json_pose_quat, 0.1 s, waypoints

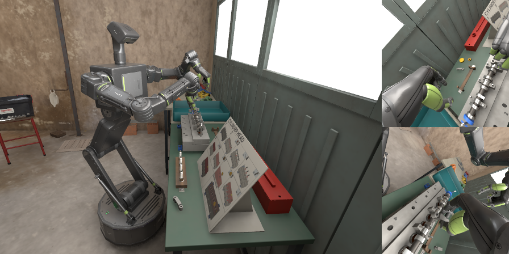R 433 140 1052, 23 25 -94, -66 75 3, 9, tips 15 32 124, 24 55 126, 6 57 125, -10 42 56, -22 42 51. L 413 330 1135, 0 -1 -100, -100 -1 0, 20, tips 15 -22 124, 15 -71 126, 7 -43 74, -10 -40 66, -21 -39 59. Base. Camera 878 -855 1403, -38 83 -40, 90 43 3
{"right": {"position": [0.433, 0.140, 1.052], "rotation": [0.155, -0.348, 0.921, 0.077], "gripper": 0.009, "thumb": [0.015, 0.032, 0.124], "index": [0.024, 0.055, 0.126], "middle": [0.006, 0.057, 0.125], "ring": [-0.010, 0.042, 0.056], "little": [-0.022, 0.042, 0.051]}, "left": {"position": [0.413, 0.330, 1.135], "rotation": [0.002, 0.710, -0.704, 0.001], "gripper": 0.020, "thumb": [0.015, -0.022, 0.124], "index": [0.015, -0.071, 0.126], "middle": [0.007, -0.043, 0.074], "ring": [-0.010, -0.040, 0.066], "little": [-0.021, -0.039, 0.059]}, "base": [0.000, 0.000, 0.000]}

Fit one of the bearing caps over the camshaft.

{"right": {"position": [0.432, 0.139, 1.053], "rotation": [0.155, -0.351, 0.920, 0.079], "gripper": 0.000, "thumb": [0.018, 0.054, 0.117], "index": [0.021, 0.043, 0.122], "middle": [0.005, 0.048, 0.121], "ring": [-0.010, 0.043, 0.056]}, "left": {"position": [0.412, 0.330, 1.136], "rotation": [0.000, 0.706, -0.708, 0.003], "thumb": [0.014, -0.021, 0.124], "index": [0.015, -0.070, 0.126], "middle": [0.006, -0.044, 0.073], "little": [-0.022, -0.039, 0.059]}, "base": [0.019, 0.000, 0.001]}
